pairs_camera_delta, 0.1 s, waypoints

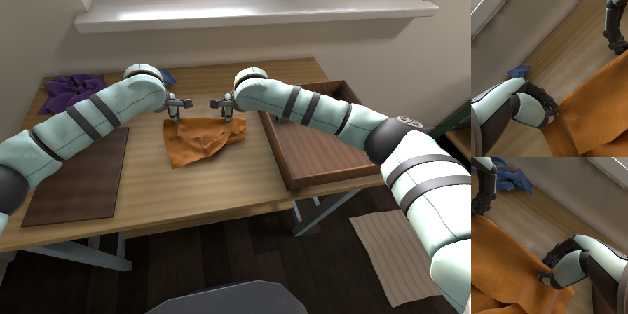R -30 -119 645, -25 60 76, -11 -80 59, 15, tips 13 28 103, 17 54 104, 4 57 104. L -178 -112 627, 5 60 80, 15 79 -60, 0, tips 13 -37 102, 18 -48 104, 4 -46 103. Base. Camera 492, 5 -54 -84

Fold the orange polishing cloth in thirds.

R: position x=+0 y=+4 z=+0 rotation rx=-0.3 ry=+0.0 rz=+0.0 grip=-11 thumb thumb_x=+1 thumb_y=+7 thumb_z=-2 index index_x=+0 index_y=-5 index_z=-1 middle middle_x=+0 middle_y=-3 middle_z=+0 | L: position x=+0 y=+0 z=-1 rotation rx=+0.1 ry=+0.0 rz=+0.0 thumb thumb_x=+0 thumb_y=-5 thumb_z=-2 index index_x=+0 index_y=+5 index_z=-2 middle middle_x=+0 middle_y=+0 middle_z=+0 | base forward=+0 left=+1 turn_left=+0.0
